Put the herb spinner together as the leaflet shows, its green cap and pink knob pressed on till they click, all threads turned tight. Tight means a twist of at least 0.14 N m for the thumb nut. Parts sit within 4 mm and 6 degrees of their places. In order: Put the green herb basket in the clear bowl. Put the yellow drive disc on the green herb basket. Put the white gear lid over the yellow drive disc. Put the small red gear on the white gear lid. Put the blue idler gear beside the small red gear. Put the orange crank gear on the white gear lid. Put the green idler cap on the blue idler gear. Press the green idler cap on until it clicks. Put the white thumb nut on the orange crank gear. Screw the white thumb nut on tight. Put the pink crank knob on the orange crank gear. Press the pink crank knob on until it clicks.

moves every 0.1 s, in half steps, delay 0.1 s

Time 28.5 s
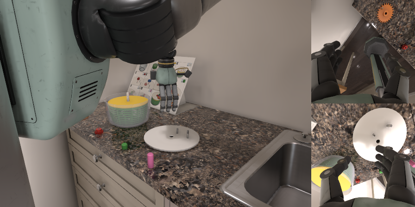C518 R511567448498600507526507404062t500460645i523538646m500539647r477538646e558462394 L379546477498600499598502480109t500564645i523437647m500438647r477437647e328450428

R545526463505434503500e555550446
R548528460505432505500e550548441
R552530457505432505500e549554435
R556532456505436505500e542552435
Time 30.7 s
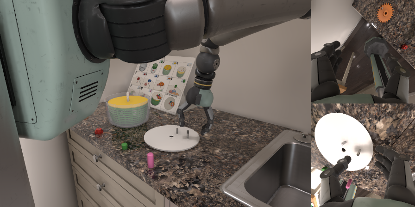C518 R534581431484599505594517471062t500460645i523538646m500539647r477538646e579484366 L379546477498600499598502480109t500564645i523437647m500438647r477437647e329450428

R502540500502498501500
R501548498
R501542498e502528508
R500524498e501522506
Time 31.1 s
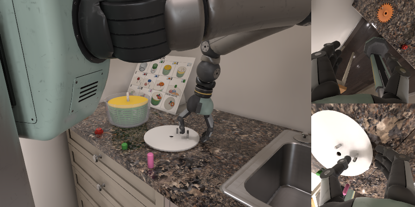C518 R534590431483598505594518472062t500460645i523538646m500539647r477538646e579487367 L379546477498600499598502480109t500564645i523437647m500438647r477437647e328450428

Re500512502
hold
Rr500501500
Rt500502500i500498500m500498500r500498500
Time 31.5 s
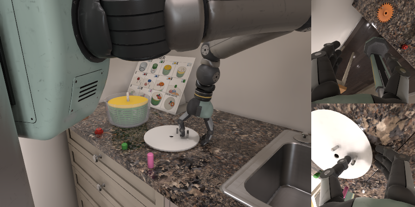C518 R534591431483598506594517472061t500460645i523538646m500539646r477538646e579490368 L379546477498600499598502480109t500564645i523437647m500438647r477437647e328450428

Rt500505500i500495500m500495500r500495500
Rt500509500i500491500m500491500r500491500
Rt500511500i500489500m500488500r500489500
R498500499t500502500i500499500m500499500r500499500
Rt500506499i500498500m500498500r500498500
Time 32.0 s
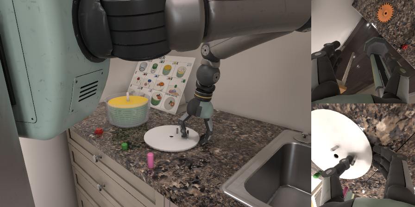C518 R534592431483598505594518472047t500467645i523531646m500532646r477531646e579490368 L379546477498600499598502480109t500564645i523437647m500438647r477437647e329450428

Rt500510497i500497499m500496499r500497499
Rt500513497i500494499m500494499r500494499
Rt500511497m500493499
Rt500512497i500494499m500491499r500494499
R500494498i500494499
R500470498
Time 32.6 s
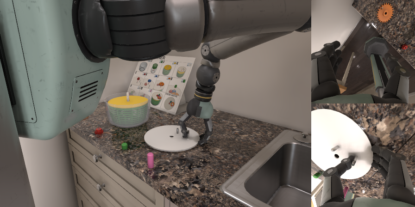C518 R534592431483598505594518472044t500470644i523528646m500531646r477528646e579490368 L379546477498600499598502480109t500564645i523437647m500438647r477437647e328450428

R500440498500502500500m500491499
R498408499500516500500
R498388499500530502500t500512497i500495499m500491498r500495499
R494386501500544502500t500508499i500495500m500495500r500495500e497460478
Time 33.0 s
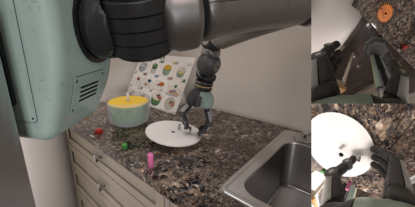C518 R534580431484598506593518467031t500477643i523524645m500525646r477524645e579486364 L379546477498600499598502480109t500564645i523437647m500438647r477437647e328450428

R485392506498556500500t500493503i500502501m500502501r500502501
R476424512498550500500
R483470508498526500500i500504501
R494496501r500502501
